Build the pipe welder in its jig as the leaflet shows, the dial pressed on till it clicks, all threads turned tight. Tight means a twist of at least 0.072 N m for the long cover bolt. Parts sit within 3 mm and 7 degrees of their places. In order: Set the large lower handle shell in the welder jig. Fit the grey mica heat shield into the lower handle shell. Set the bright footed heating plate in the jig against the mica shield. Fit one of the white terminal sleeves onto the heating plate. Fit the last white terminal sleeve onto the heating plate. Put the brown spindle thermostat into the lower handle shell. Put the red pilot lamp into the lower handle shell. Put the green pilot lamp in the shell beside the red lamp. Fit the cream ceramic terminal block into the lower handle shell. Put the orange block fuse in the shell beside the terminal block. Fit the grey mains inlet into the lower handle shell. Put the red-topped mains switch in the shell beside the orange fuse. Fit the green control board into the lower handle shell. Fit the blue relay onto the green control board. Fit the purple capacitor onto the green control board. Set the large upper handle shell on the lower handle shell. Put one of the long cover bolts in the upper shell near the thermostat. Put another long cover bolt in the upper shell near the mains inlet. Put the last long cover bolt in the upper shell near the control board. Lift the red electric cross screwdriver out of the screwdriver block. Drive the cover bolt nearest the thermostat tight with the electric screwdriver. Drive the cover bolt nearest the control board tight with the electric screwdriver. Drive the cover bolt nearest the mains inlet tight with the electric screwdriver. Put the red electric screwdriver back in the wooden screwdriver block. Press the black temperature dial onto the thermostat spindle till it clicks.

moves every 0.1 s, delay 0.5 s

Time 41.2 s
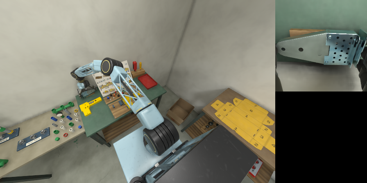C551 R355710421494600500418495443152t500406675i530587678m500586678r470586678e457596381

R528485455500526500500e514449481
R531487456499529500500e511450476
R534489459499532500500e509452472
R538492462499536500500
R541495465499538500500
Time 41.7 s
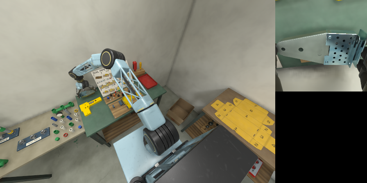C551 R361701410493600501408494462152t500406675i530587678m500586678r470586678e462580378

R542497467499540500500
R542497469499540500500
R543497475499541499500
R543497483499541499500
R542498492499540499500
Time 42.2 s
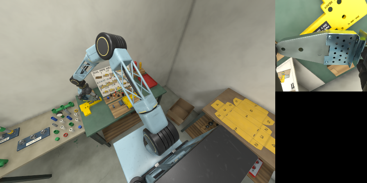C551 R378696389494600505402493519152t500406675i530587678m500586678r470586678e467554365

R541498498500540499500
R540499503500540499500e505488486
R540499506500540499500
R541499509499541499500
R540498508499541500500
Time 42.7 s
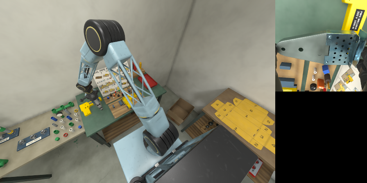C551 R401695376499600507440493580152t500406675i530587678m500586678r470586678e469537347

R540499508500540499500
R541499507500540499500
R540499507500539499500
R538499507500538500500
R532501506500532500500
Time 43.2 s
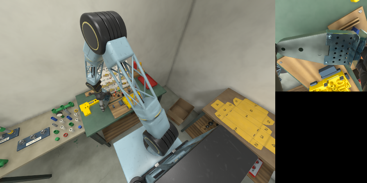C551 R422695378504600505509494599152t500406675i530587678m500586678r470586678e471530339

R523503504500524499500
R514510502499514499500
R506514501500506499500
R503510501e496506507
hold
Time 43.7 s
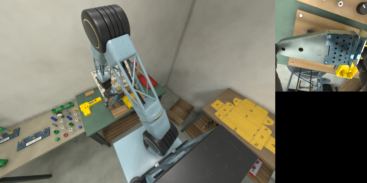C551 R442695382507600501572495569152t500406675i530587678m500586678r470586678e475527336

R500498500
hold
R499500500
R500502499500501500500
R500504499
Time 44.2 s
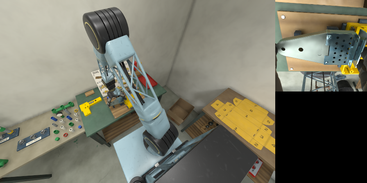C551 R447700383508600499583494555152t500406675i530587678m500586678r470586678e474529339

R500505499
R500506499
R501505499
R500504500
R500504500
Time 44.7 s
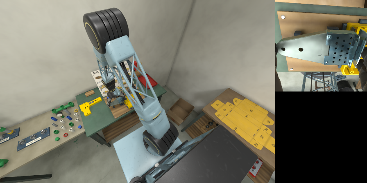C551 R447701382508600499583494555152t500406675i530587678m500586678r470586678e473529340

R500506500
R500507500
R500507500
hold
R500501500
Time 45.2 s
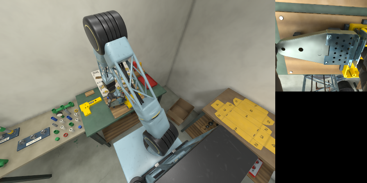C551 R447704382508600499584494555152t500406675i530587678m500586678r470586678e472531341

hold
hold
R500501500
R500501499
hold
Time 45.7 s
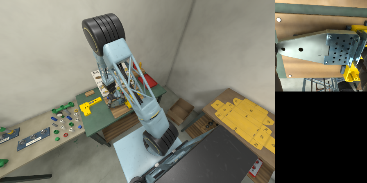C551 R447707382508600499584494554152t500406675i530587678m500586678r470586678e470533343

R500502499499500501500t500530509i500485504m500484504r500485504
R499502499t500510504i500495502m500495502r500495502
Rt500499500i500500501m500500501r500501500
Ri500501500m500500501
Rm500500501
Rt500499499r500500501
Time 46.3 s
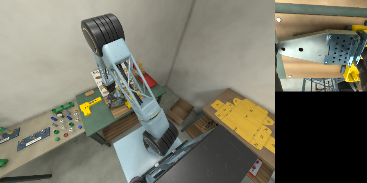C551 R447707382508600500584493555152t500406675i530587678m500586678r470586678e469533342

Rt500497498i500502500m500501500r500502500
R499499500t500495497i500507499m500506498r500506499
Rt500497498i500507498m500506497r500506498
Rt500500499i500503499r500503499
Rt500502501m500501499
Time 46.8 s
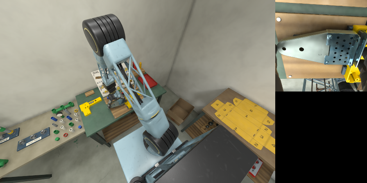C551 R447708382508600499584494554152t500404674i530589677m500589678r470589677e470534343

Ri500499500
Ri500499500m500499501
R500497500
R500489500
R500483500
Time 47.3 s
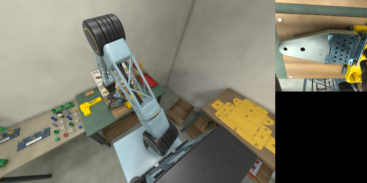C551 R446708382507600499584494554152t500401672i530596676m500595675r470595676e470534343

R501482500
R500485500
hold
hold
hold
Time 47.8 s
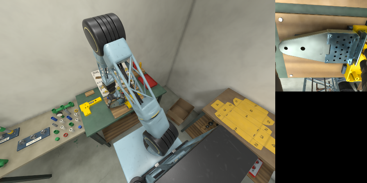C551 R446706382507600499584494554152t500403673i530595676m500595676r470595676e471532342

hold
Ri500501500r500501499
Rt500501501i500508496m500499500r500507496
Rt500503502i500516492m500498501r500517491
Rt500504502i500522487m500497501r500520489
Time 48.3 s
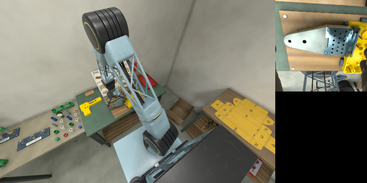C551 R446700382507600499584494554152t500403673i530595676m500595676r470595676e473529339

Rt500504502i500519487m500497502r500521486
Ri500515489r500515489
Rr500509492
Ri500505496
Rr500502498
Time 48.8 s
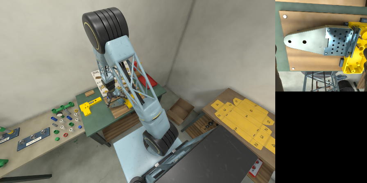C551 R446700382507600499584494554152t500404674i530606671m500593677r470606671e473529339

R500499501500498500500t500503500m500497500
R499497502500493500500t500506500m500494500r500504496
R497496505500485499500t500509500m500491500
R494496509499474498500t500510500m500490500r500503497
R492497511499465497500t500510499m500490499
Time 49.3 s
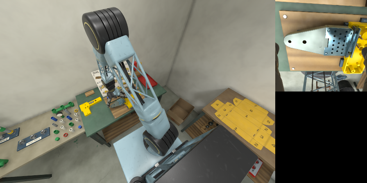C551 R446700382507600499584494554152t500407676i530625657m500591678r470620661e473529339

R492496513499461497500t500509499m500490499
R491495512500459497500t500507500m500490500e508502509
R491495512500459497500t500506500m500490500e508502509
R491496512500459497500t500506500m500489500
R491496512501460497500t500507500m500488500
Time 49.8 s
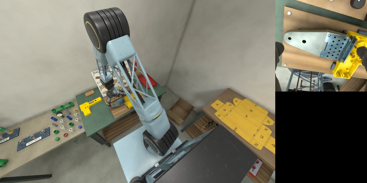C551 R445699384509600500565494575137t500418676i530625657m500579679r470620661e474529340

R491496511502459497500t500508500m500488500
R492496511502459498500t500508500m500488500
R492496511502459498500t500509500m500489500
R493495512502459498500t500509500m500489500
R493495512503460498500t500509500m500489500
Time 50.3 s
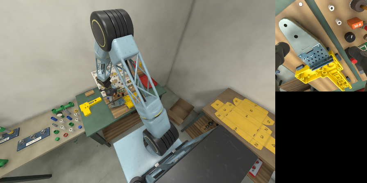C551 R440696391512599508497493600111t500429676i530625657m500563678r470621661e477530344

R494496511503460499500t500509500m500488500e517498509
R494498510503463500500t500509500m500488500e518499511
R497500509502471500500t500509500m500488500
R497505506502481500500t500510500m500488500
R498513503501490500500t500511500m500490500
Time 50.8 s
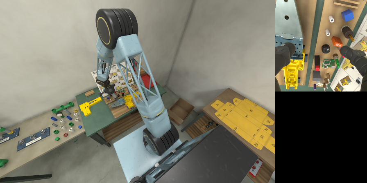C551 R436694397506598518430491571082t500440676i530625657m500546678r470621661e481529346

R499516501500496500500t500512500m500495500
R500510500t500512500m500497500
R500502500t500512499m500498500
Rt500512499
Rt500503499m500496499
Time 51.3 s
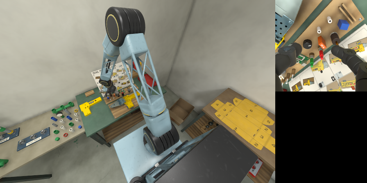C551 R433695402496597523404490526052t500453676i530625657m500528678r470621661e488530351

Rt500510497i500497502m500482494r500502498
Rt500502500i500499500m500499500r500504496
R501508500t500503501i500501499m500502502
R501519500t500502501m500507503
R500526500t500503501
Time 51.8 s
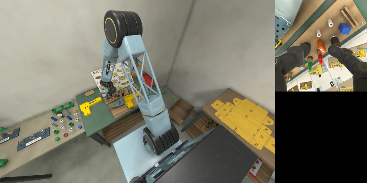C551 R433698402496597522403490524031t500469676i530625657m500523678r470621661e485532353

R500527500t500504500
R501523501t500501500i500499501m500497499r500505496
R501519500m500501500
R500511500t500501500m500499500
R500504500t500502500m500501500r500504496
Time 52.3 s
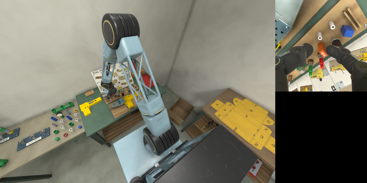C551 R433703402496597522403490524023t500473676i530625656m500520678r470620661e483534354

Rt500502500r500503497
R500501500t500501500m500499500r500502498
Rt500503500m500496500
Rt500504500
Rm500495500
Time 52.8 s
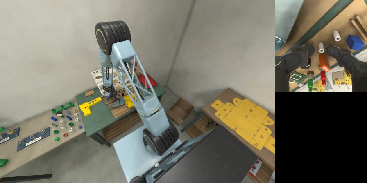C551 R433713402496597522403490524020t500476676i530624657m500519678r470623659e474540356

Rt500504500m500495500
Rt500504500m500495500
Rt500504500m500501500
Rt500504501m500501500
Rt500501501
Rt500501499i500499501m500493498r500502498
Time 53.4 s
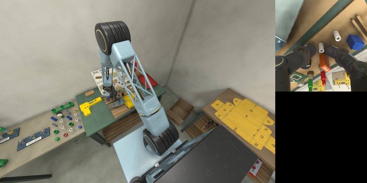C551 R433713402496597522403490524013t500480675i530624657m500516678r470622659e474540356

Rt500503498i500495505m500489496r500498502
Ri500493506m500490497r500494505
Ri500491507r500493505
Rt500504499i500493505r500494505
Ri500496503r500496503
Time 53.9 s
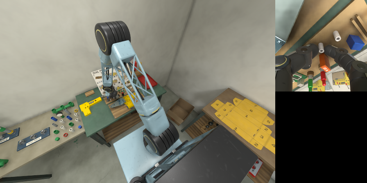C551 R433713402496597522403490524008t500484676i530624657m500515678r470622659e474540355

R500499500
R500491500
R501480500
R505471499500502500500
R510469497500504500500
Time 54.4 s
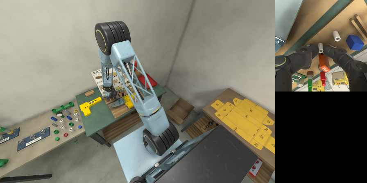C551 R433713402496597522403490524006t500484675i530611668m500513678r470612668e474540355

R521474493500509500500e523479486
R534481490500515500500
R545485487499520500500
R549486485499522500500
R550487485499522500500
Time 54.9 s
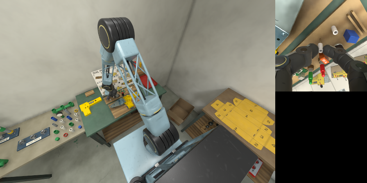C551 R434706402496597523404490525005t500483676i530610669m500512678r470610669e479536354

R546490486499520500500
R535499490499516499500
R523511493499510499500
R510520497499505499500
R503523499
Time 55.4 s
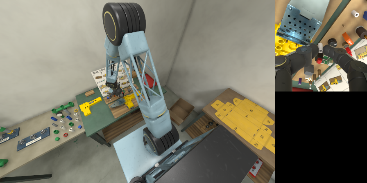C551 R452695396501597523414490550005t500483676i530610669m500512678r470610669e489525344

R501516500
hold
hold
hold
R499502500502500500500
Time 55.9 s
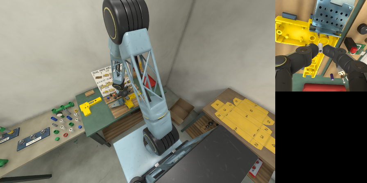C551 R468697391507598520429490569005t500483676i530610669m500512678r470610669e489523341

R499503500
R499504499502499499500i500501499m500494498r500501499
R501504501
R500504500500500500500
R499503500
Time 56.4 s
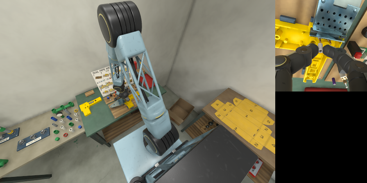C551 R468701391507598520429491570005t500483676i530610669m500512678r470610669e484525342

R501505500
R500507500
hold
hold
hold
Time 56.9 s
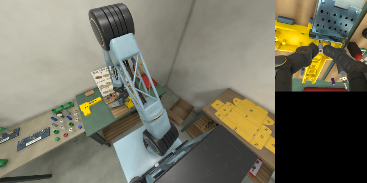C551 R468703391508597523428490569006t500484676i530607671m500512678r470607671e479527340

hold
Rt500503498i500504498m500495498r500503498
Rt500501499i500501499m500498499r500501499
Rt500499500i500499500m500501500r500501500
Ri500498502
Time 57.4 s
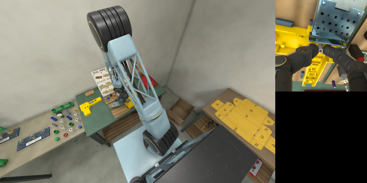C551 R468705391507597522429490569006t500484676i530606671m500512678r470607671e476528341

Rt500499500i500496503m500501500r500502499
Rt500499500m500501500r500501500
Rt500497500i500498501m500503500r500499501
Ri500502499m500502500r500499500
Ri500509494m500503500r500506496
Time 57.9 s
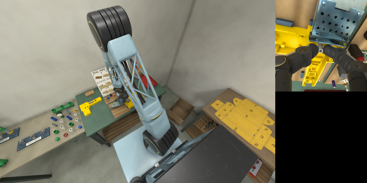C551 R468705391507597522428490569007t500483675i530607671m500513678r470605672e476528341

Rt500500501i500512492r500510493
Rt500501500i500516488r500512491
Ri500511492
Ri500509493r500506495
hold
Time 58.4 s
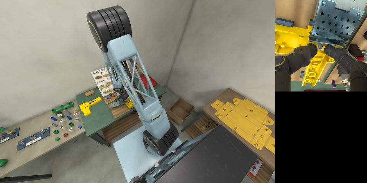C551 R468705391507597522428490569012t500480676i530602674m500516679r470606672e476528341

Ri500504496
R500498500r500505496
R500489500
R499480500500498500500t500499500i500505496m500501500r500504496
R493477501499493501500t500495500i500508493m500504500r500503497
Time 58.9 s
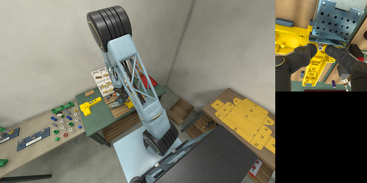C551 R468705391507597522428490569014t500480676i530618663m500518679r470616664e476528341

R484480503498487501500t500494500m500505499r500504497
R474488505496480501500i500504496
R468496505495475502500i500503497e524504522
R465500506495472502500t500499500i500503497m500501500e519508525
R464500506495472502500i500505496e521512529
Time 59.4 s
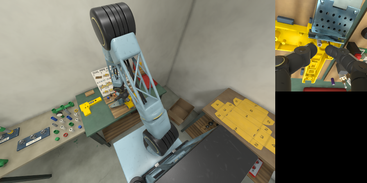C551 R467701391507597523428489568014t500480676i530618663m500518679r470621660e481525340

R465500506494473501500
R464501506494471500500i500503497
R457501507493466500500
R454500507493465499500
R462500507494470499500
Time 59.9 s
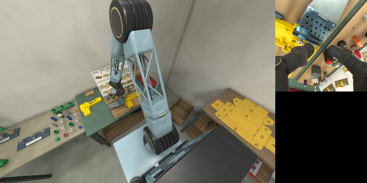C551 R454696393498598517408491539025t500475676i530621660m500523678r470624657e494524347

R472503504496479499500
R484507501498488500500
R493509501499495500500
R499506500
hold
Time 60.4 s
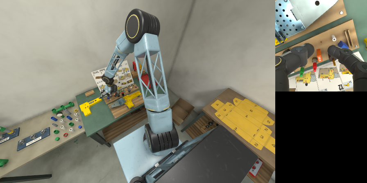C551 R433696396493600503401494485025t500475676i530625657m500523678r470624657e505536366

hold
hold
R500510500t500503500m500498500
R499521500500500501500t500503499i500498501m500497499r500499501
R499527500t500505498i500493506m500493498r500493506
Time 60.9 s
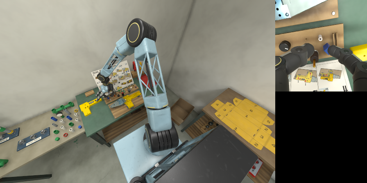C551 R425698397494600497407494464025t500475676i530625656m500523678r470624657e504545374

R499526501t500501500i500501500m500499500r500501500
R500522500t500501500i500501500m500499500r500501499
R500518500t500499501i500503497m500502502r500504497
R500510501t500501500i500500499m500499500r500501499
Rt500504499i500496504m500494498r500495504
